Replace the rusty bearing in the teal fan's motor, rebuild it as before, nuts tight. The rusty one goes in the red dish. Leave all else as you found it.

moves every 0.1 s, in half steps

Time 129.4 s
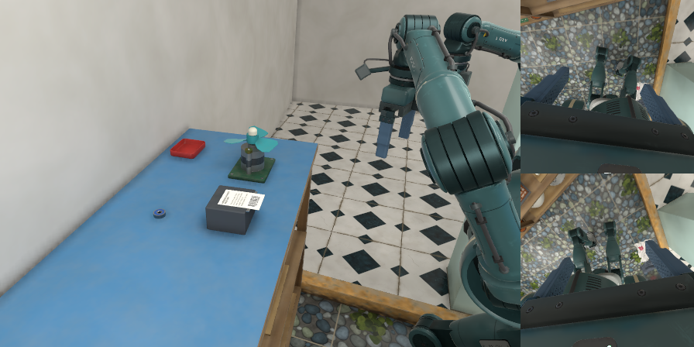C530 R614585478499600500562500578110e683552500 L566581422500600500562500579110e561549352

hold
R500496500 L500496500
R500484500e500484500 L500484500e500484500
R500470500e500468500 L500470500e500468500
R500456500e500458500 L502456499e500458500
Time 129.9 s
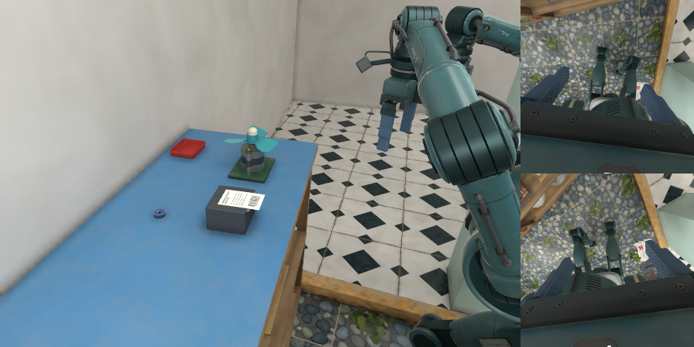C530 R614580478499600500562500578110e683549500 L566576422500600500562500579110e562546352

R500448500e499456498 L500448500e503456503
R500448500e497456497 L500448500e503456503
R500458500e500458500 L500458500e500458500
R500460500e500458500 L500460500e500458500
R500460500e500458500 L500460500e500458500
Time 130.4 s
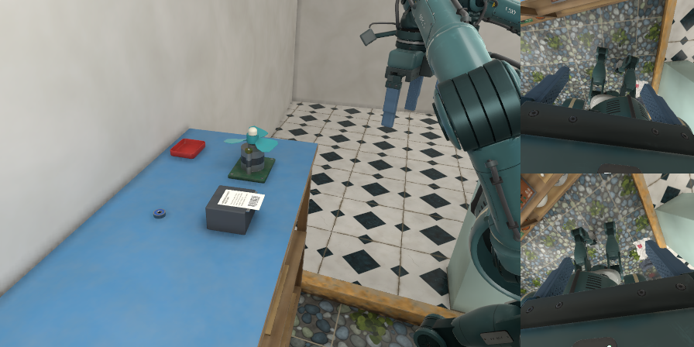C530 R614568478499600500562500578110e683538500 L566564422500600500562500579110e562535352

R500458500e500458500 L500458500e500458500
R500458500e500458500 L500458500e500458500
R500460500e500458500 L500458500e500458500
R500462500e500458500 L500460500e500458500
R500466500e503460503 L500468500e497460497
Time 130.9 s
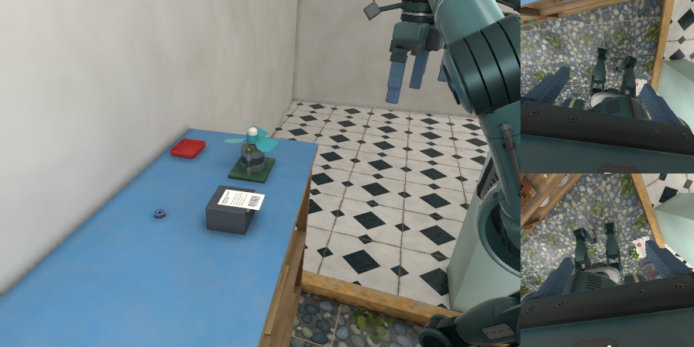C530 R614557478499600500562500578110e683526500 L567553422500600500562500579110e562524352

R500478500e503470503 L500480500e496470498
hold
hold
hold
hold
hold
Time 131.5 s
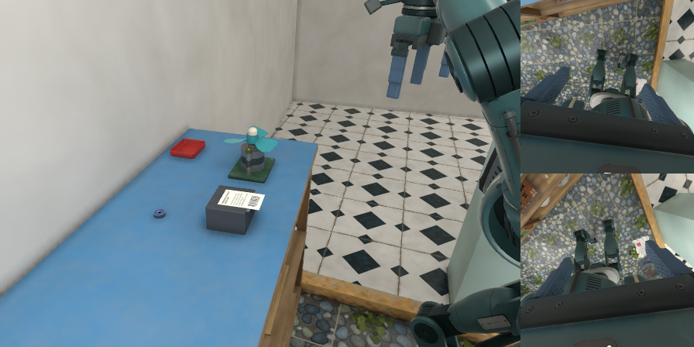C530 R614555478499600500562501578110e683523500 L567551422500600500562500579110e561520352

B502499505
R500500500 B505496514
B510492525
B515489536
B519486546
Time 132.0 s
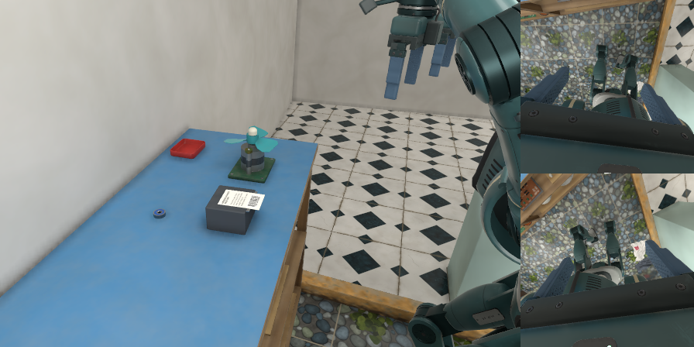C530 R608555480499600500557500582110e675523507 L564551421500600500556500583110e564520351

B522484555
B525482562
B529481569
B531479575
B532478579
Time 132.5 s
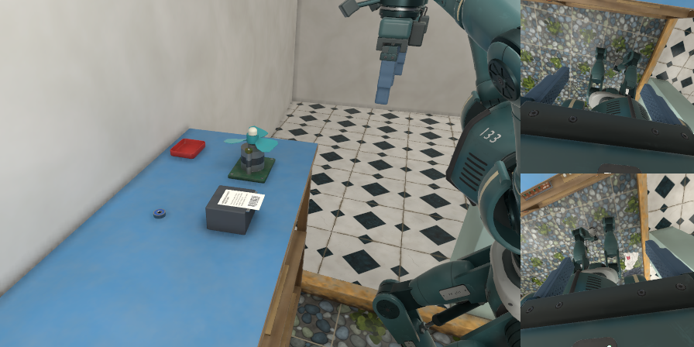C530 R581555483500600500533500594110e643523525 L554551415500600500533500594110e571520347

B533478581
B534478581
B534478580
B532478578
B530479574
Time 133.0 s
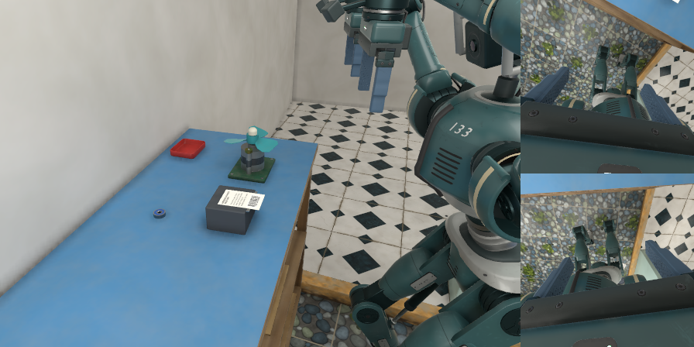C530 R552555479500600500504500600110e599523536 L546551405500600500504500600110e582520345

B528481569
B525483562
B522484554
B518487545
B514490536
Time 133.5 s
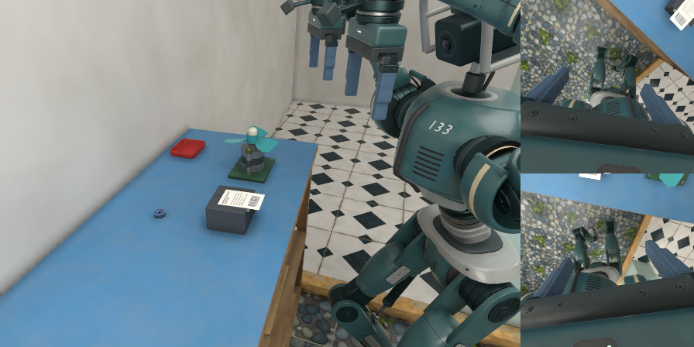C530 R533555470500600499484500599110e565523536 L542551397500600500483500599110e590520346

B510493525
B506495514
hold
hold
hold
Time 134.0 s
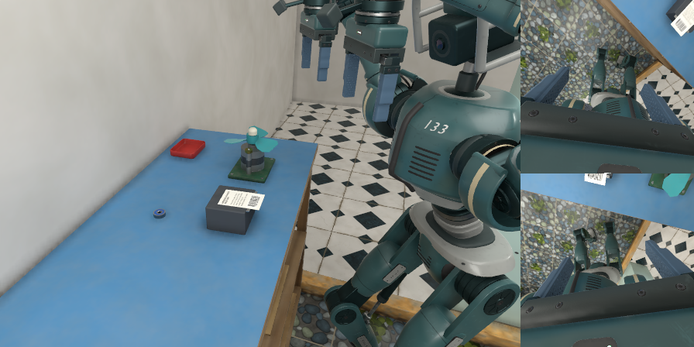C530 R530555469500600499480500598110e557523535 L541551396500600500480500598110e592520347

hold
hold
hold
hold
R495508509500506500500 L497502490
R486522524500516500500 L493504475
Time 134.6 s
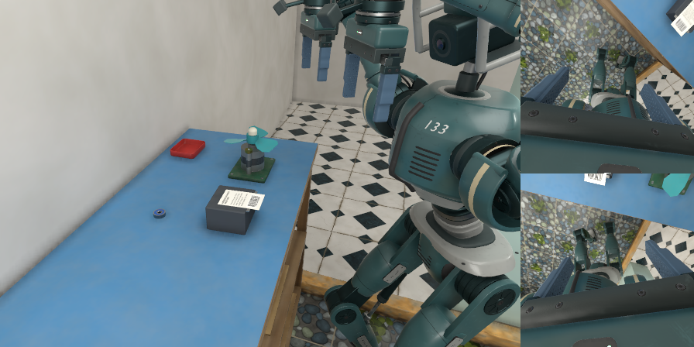C530 R529556469500600500482500598110e557523536 L541551395500600500480500598110e592520346

R474540547500532500500 L486506452
R465556567500544500474e491548556 L480506431
R458570581500554500500 L477508415
R454576589500558500460e492572569 L474510408e510528461
R452576590500560500460 L473512403e509528464
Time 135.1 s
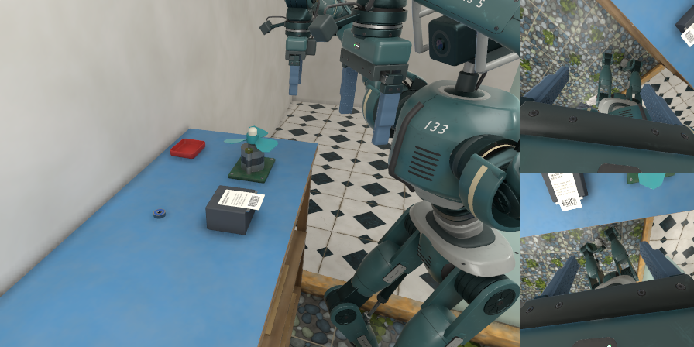C530 R519571487500600499522501597089e555536550 L536553377500600500480500598110e593526337

R452578590500560500460e503574557 L474512402e508528468
R452578590502560499466 L474512402
R452578590502560499500 L472510402498500501500
R452576590501560502500e509572539 L472510402
R452576590501560502500 L474510405
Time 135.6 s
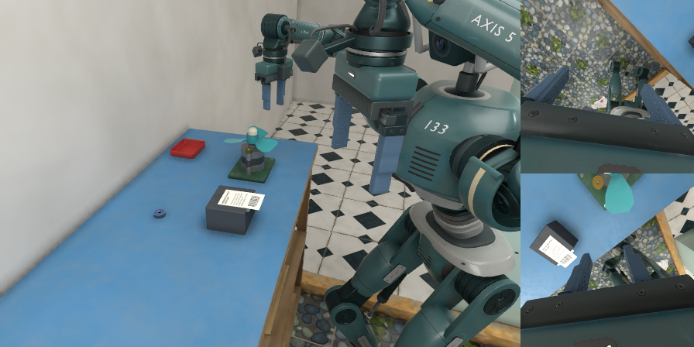C530 R508590508500600499567500575049e557555564 L530556353500600500480500598110e593534330

R452576590500560500500 L476510411
R451576589500560500500 L478508422e495510494
R455572584501556502500e507544515 L484506443
R459564577501550502500e503540510 L491504466
R470548555501536502500e499530506 L496502485
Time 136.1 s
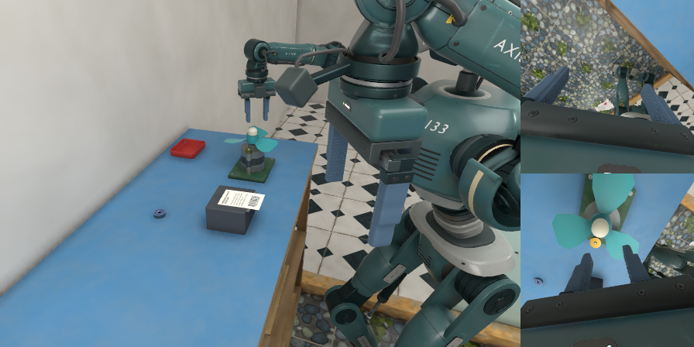C530 R494611534500600499597500526046e560568569 L525559333501600500480500598110e592537328

R481528534501522502500
R491510515500510500500
R497502505500504500500 L500500500
hold
hold
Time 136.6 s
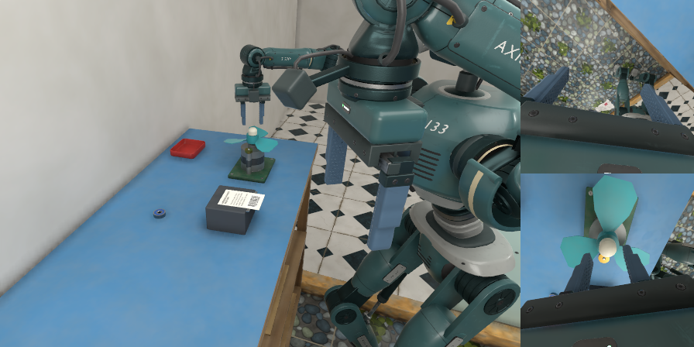C530 R491615538500600500599500515046e559570569 L525559332500600500480500598110e592537328

hold
hold
R502514499
R502530499
R502538499
R502534499500502500500
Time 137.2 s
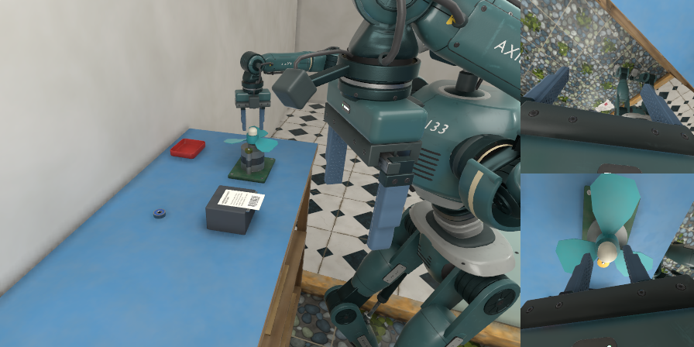C530 R492621538500600500599500515046e560572570 L525559332500600500480500598110e592537328

R502522499
R500508500
hold
R500500500500500500460
R500500500500500500460
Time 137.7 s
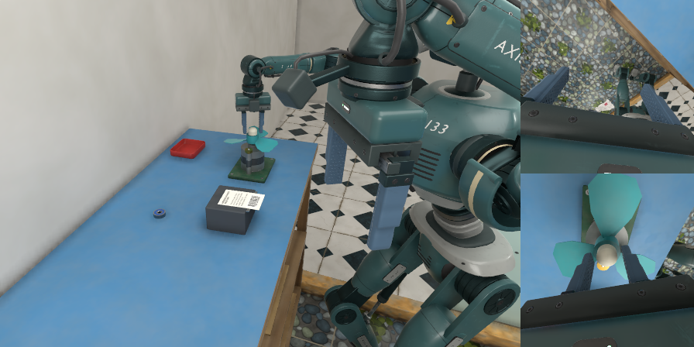C530 R492623538500600500599500514039e560572570 L525559332500600500480500598110e592537328

R500500500500500500460
R500500500500500500466
hold
hold
R500498500
R500488500
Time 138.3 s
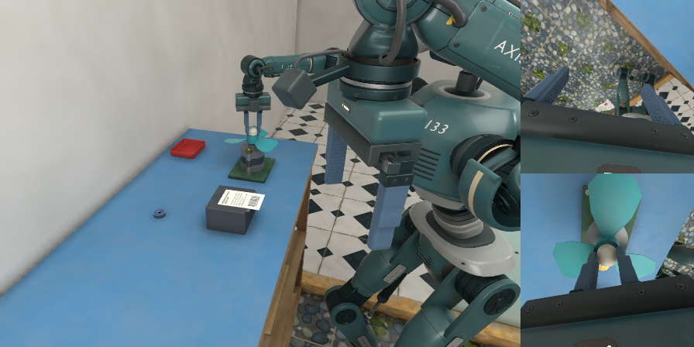C530 R492623538500600500599500514028e560572570 L525559332500600500480500598110e592537328

R500476500
R499466498
R500464500
R500482500
hold
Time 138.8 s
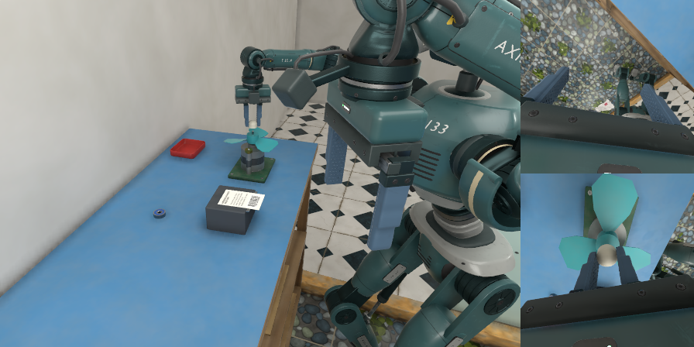C530 R492617538500600500599500514028e560571569 L525559332500600500480500598110e592537328

hold
hold
R509500511500500500507
R523500525
R545500549
R561502569
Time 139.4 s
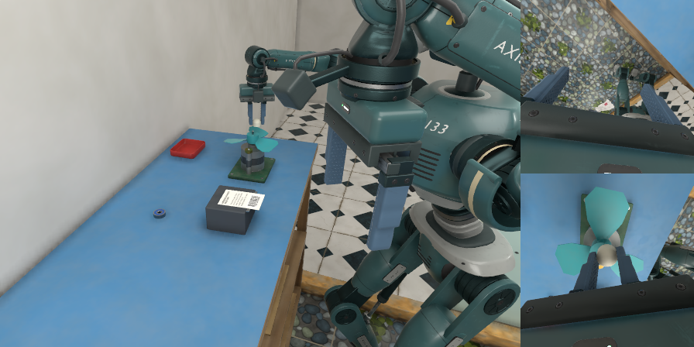C530 R496616543500600500599500514028e565575572 L525559332500600500480500598110e592537328

R574502581500500500507
R580504589
R582516591
R579532588e585550503
R570558577e591520501
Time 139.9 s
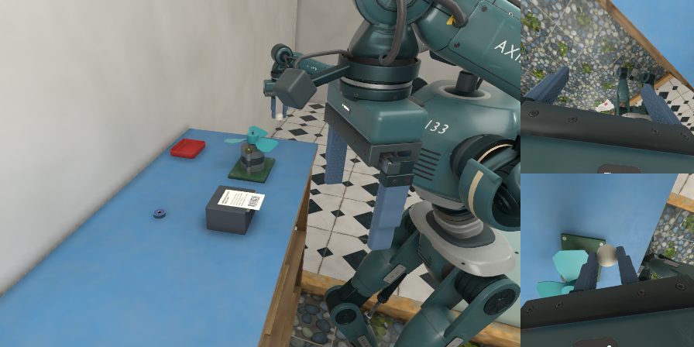C530 R515619564499600499599501514028e586593576 L525559332500600500480500598110e592537328

R559580566e587498499
R545598549
R531610534
R518612519
R509602511e513506497
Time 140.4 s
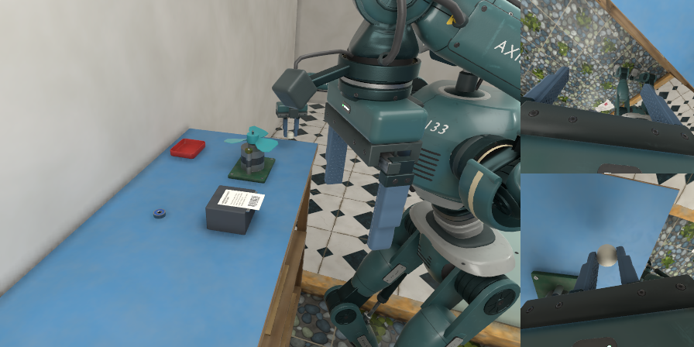C530 R527646578500600500599500514028e602594575 L525559332500600500480500598110e592537328

R504574505e506510498
R501546502
R500522500
hold
hold
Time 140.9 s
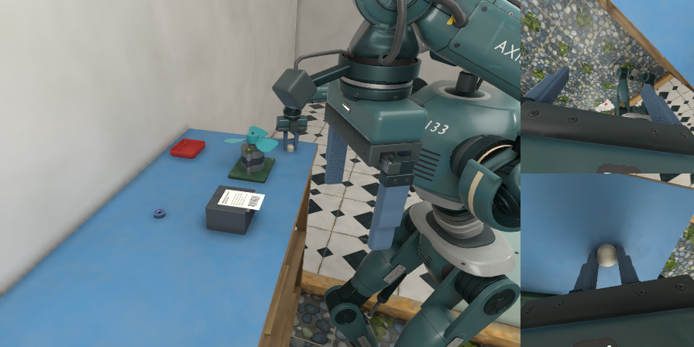C530 R528657579500600500599500514028e603595575 L525559332500600500480500598110e592537328

hold
R500500500500500500518
hold
hold
hold
R500492500
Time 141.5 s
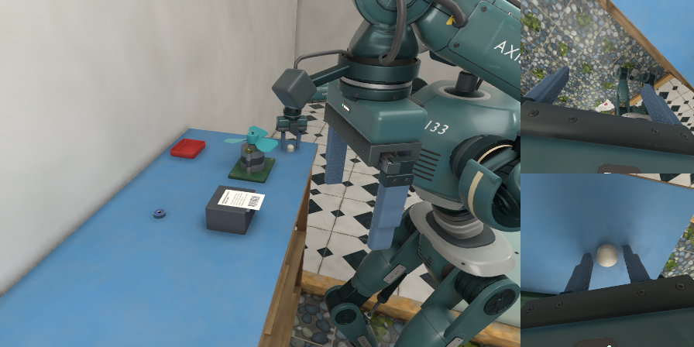C530 R528658579500600500599500514046e603595575 L525559332500600500480500598110e592537328

R500478500
R497452497
R495422494e496498501
R490398488500500500505e484496503
R481386480e471490506
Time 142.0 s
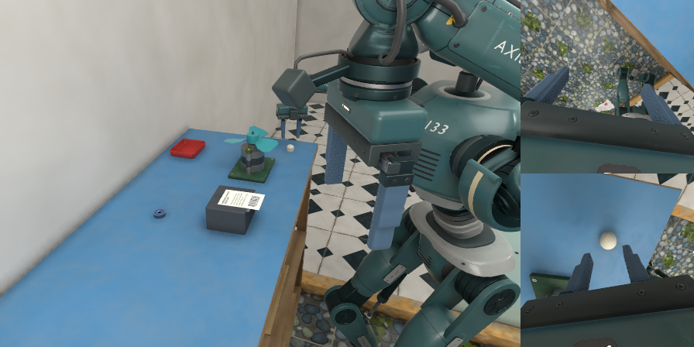C530 R527642578500600500599500514046e602594575 L525559332500600500480500598110e592537328

R468388467500500500509e454466509
R455398451
R441418434
R428442422
R421468412
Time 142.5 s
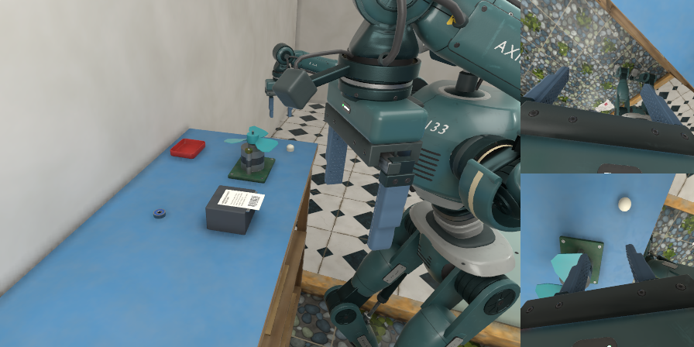C530 R514618563499600500599501514055e585586577 L525559332500600500480500598110e592537328

R417486408
R420496411
R425504417
R438510434
R460514458
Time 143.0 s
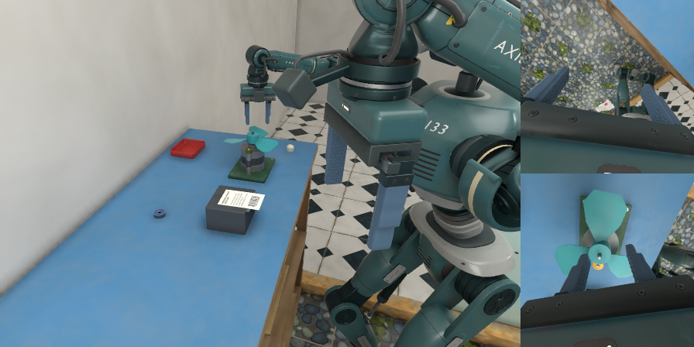C530 R494617541500600500599500514055e561579571 L525559332500600500480500598110e592537328

R481514480
hold
R499502498e502492499
hold
R500498500
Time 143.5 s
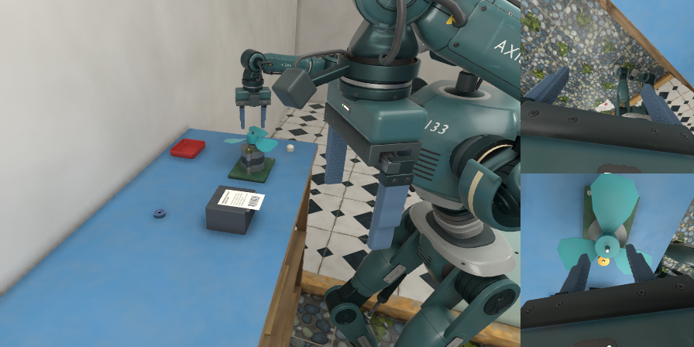C530 R492619538500600500599500514055e559577570 L525559332500600500480500598110e592537328

hold
R501508502
R501522502
R501532502
R501534502
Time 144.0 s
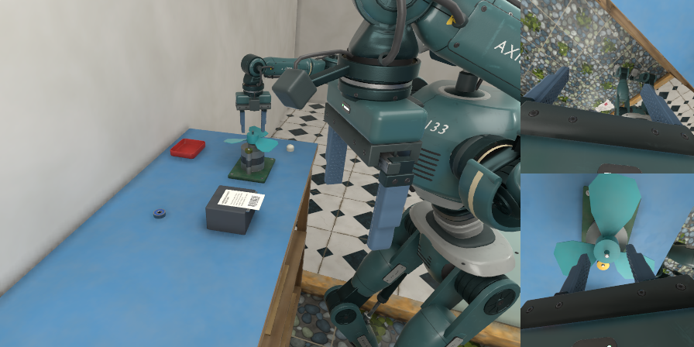C530 R492623538499600500599501514055e560578570 L525559332500600500480500598110e592537328

R500528500
hold
hold
hold
R500500500500500500460
R500500500500500500460
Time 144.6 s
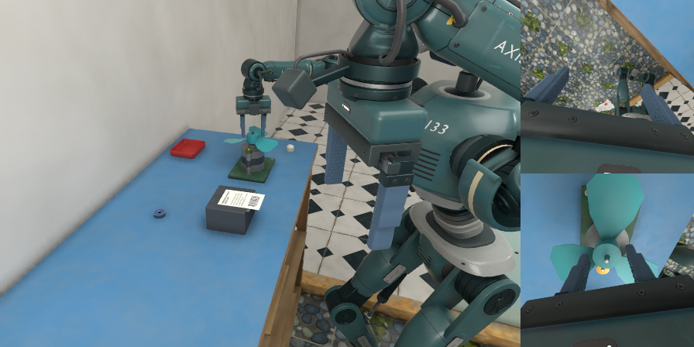C530 R492626538499600500599501514050e560579570 L525559332500600500480500598110e592537328

R500502500500500500460
R500500500500500500460
R500500500500500500461
hold
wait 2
R500486500500500500507
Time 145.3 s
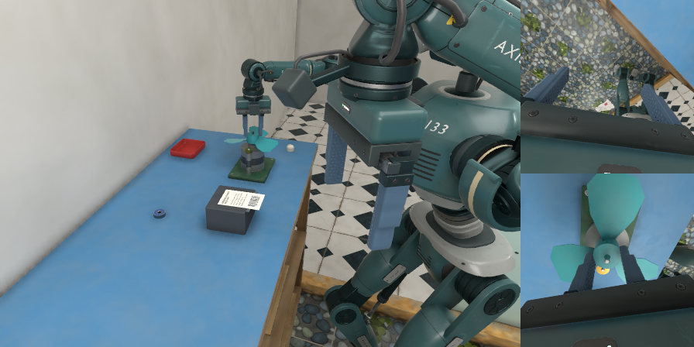C530 R492626538499600500599501514038e560579570 L525559332500600500480500598110e592537328

R500468500
R500450500
R500440500
R500428500
R501420494
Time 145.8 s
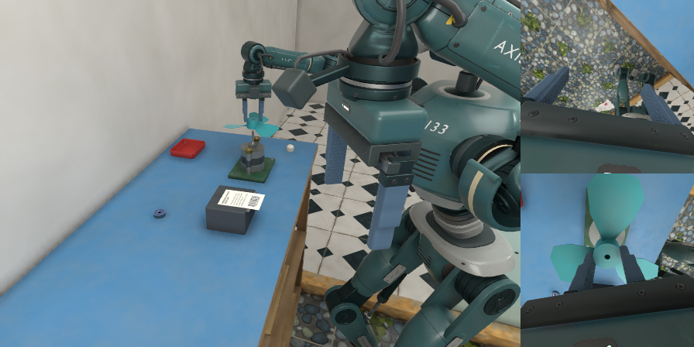C530 R492611538499600500599501514038e558577569 L525559332500600500480500598110e592537328

R499426467
R498440434
R497460402e455466470
R496476382
R497488373
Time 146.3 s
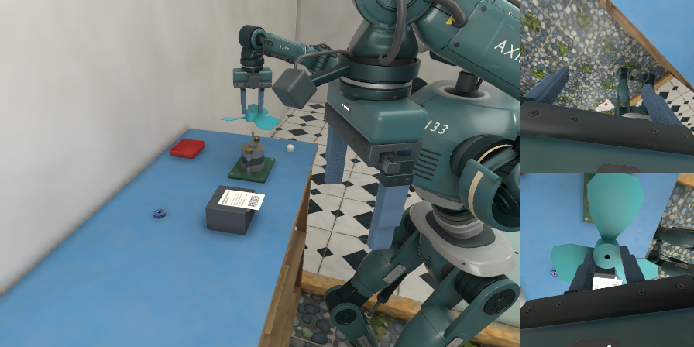C530 R492598516499600500599501514038e548569563 L525559332500600500480500598110e592537328

R498494370
R498500370
R499502372500500500500
R499506372e441474424
R496508372e446476421
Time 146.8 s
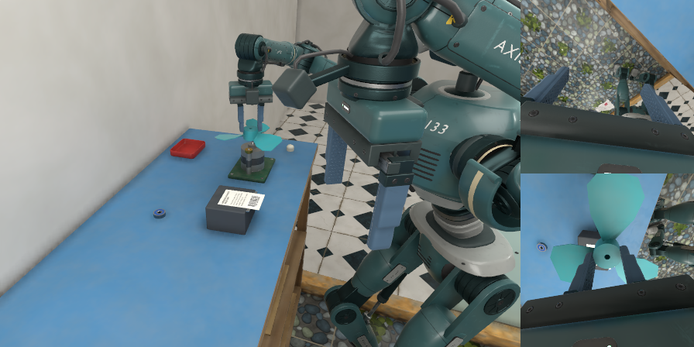C530 R492599481500600501599500514038e532563545 L525559332500600500480500598110e592537328

R496510372e448480411
R498514370
R497518373
R497520373
R497528376
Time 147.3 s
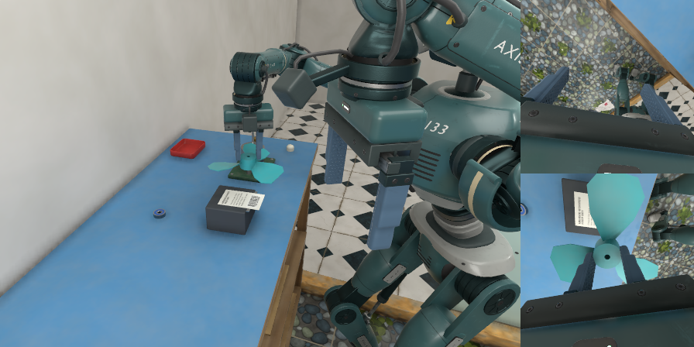C530 R491603447500600500599500514038e519560519 L525559332500600500480500598110e592537328

R497538379
R498552383
R497566392
R497588414
R496606441e494546445
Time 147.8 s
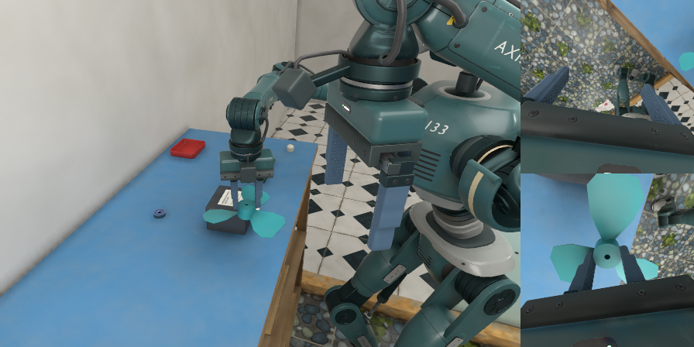C530 R492621420500600500599500514038e515567492 L525559332500600500480500598110e592537328

R497618471
R498620491
R498604501
R500578503
R500556503
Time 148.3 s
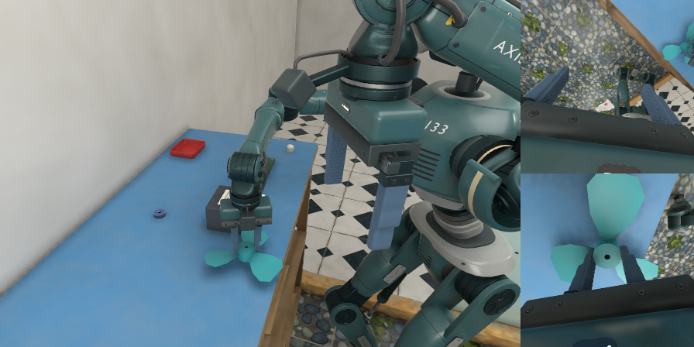C530 R491646418500600500599500514038e514580488 L525559332500600500480500598110e592537328

R500544500
R500532500
R498520501
hold
hold
hold
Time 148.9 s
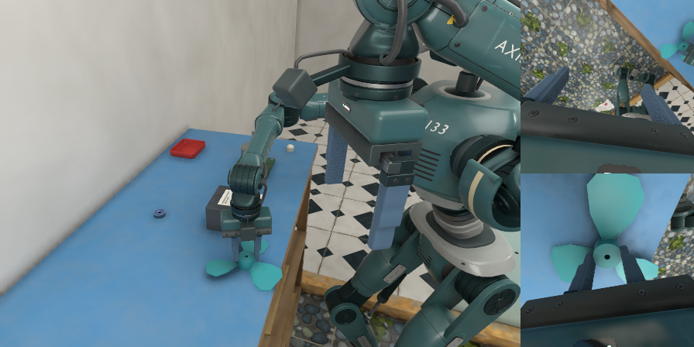C530 R491653417500600500599500514038e514584488 L525559332500600500480500598110e592537328

R500502500500500500518
hold
hold
R500500500
R500490500
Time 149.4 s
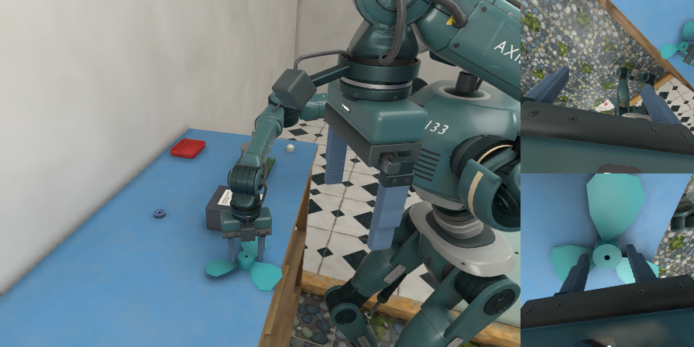C530 R491653417500600500599500514056e514584488 L525559332500600500480500598110e592537328

R500474503
R499448508500512500500
R500422516500534500500
R499408537500564500500
R499410565500594500500
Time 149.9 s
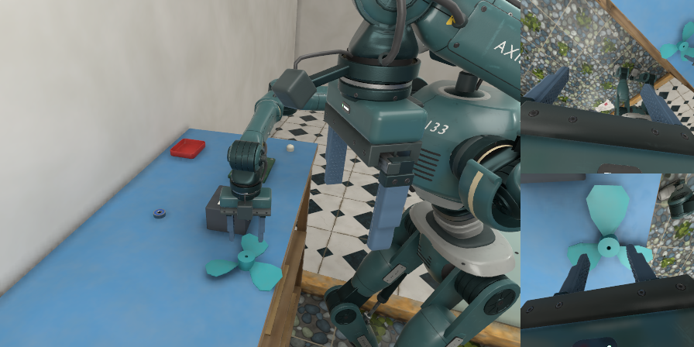C530 R491638421500600500599500490056e514576493 L525559332500600500480500598110e592537328

R499430594500614500492
R499454612500620500500e513460605
R499478622502620499485e522470609
R500492627502622499500
R500502627500622500479
